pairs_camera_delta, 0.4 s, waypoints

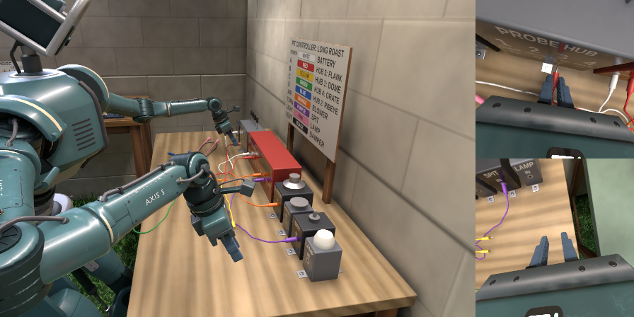R -6 189 671, 39 81 44, 20 39 -90, 26. L -12 -73 1494, 46 78 43, 18 39 -90, 10. Base. Camera 579, 1 -92 -40

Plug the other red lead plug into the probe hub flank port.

R: position x=+0 y=+0 z=+0 | L: position x=+15 y=-1 z=+3 rotation rx=-0.1 ry=+0.2 rz=-0.1 grip=-10
